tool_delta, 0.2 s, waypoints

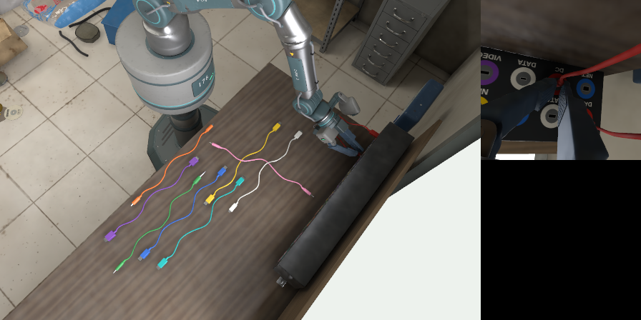R 409 1010 459, 74 47 -48, 60 -12 79, 9. Base. Camera 1067, 1 92 38, 100 -1 0

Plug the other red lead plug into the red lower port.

R497500504500499500498 B500500500
